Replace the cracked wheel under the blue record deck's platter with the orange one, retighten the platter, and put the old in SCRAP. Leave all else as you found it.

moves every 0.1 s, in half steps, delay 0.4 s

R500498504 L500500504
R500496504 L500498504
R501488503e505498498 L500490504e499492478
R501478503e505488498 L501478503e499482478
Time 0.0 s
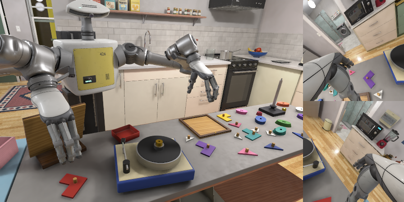C522 R448573347500600500567500426104t509490633i525612635m507613635r489613631e345536367 L556567437500600500433500574104t509510633i525388635m506387635r489387631e559554537

R500468504e504478500 L500468504e499472478
R500460504e505470498 L500460504e500466476
R500452504e505468498 L500454504e501462474
R500458504e505476498 L500462504e500468476
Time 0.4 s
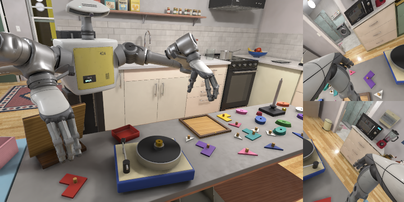C522 R448571347500600500567500426104t509490633i525612635m507613635r489613631e345535367 L556565437501600501433500574104t509510633i525388635m506387635r489387631e559553537

R500464504e505478498 L501466503e498470475
R500464504e505472498 L501464503e498466475
R500460504e504468500 L500462504e499462478
R500458504e505468498 L500460504e499464478
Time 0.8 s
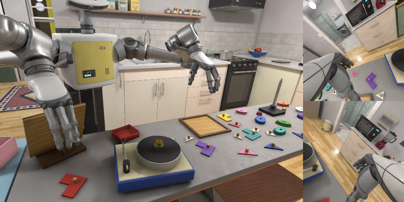C522 R448562347500600500567500426104t509490633i525612635m507613635r489613631e345527367 L556556437501600500433500574104t509510633i525388635m506387635r489387631e560544537

R500458504e505468498 L500458504e498462475
R501458503e505466498 L500458504e498462475
R501454503e505464498 L500456504e500458476
R500460504e505470498 L500462504e500464476
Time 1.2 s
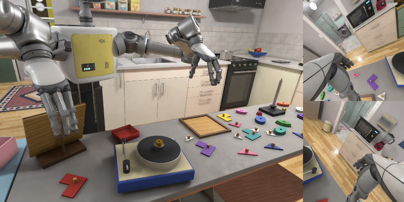C522 R448553347500600500567500426104t509490633i525612635m507613635r489613631e345519367 L556548437501600501433500574104t509510633i525388635m506387635r489387631e560536537

R500466504e505476498 L500468504e498470475
R502462505e505472498 L501464503e498468475
R502456505e505466498 L501458503e499460473
R500456504e505468498 L500456504e499460473
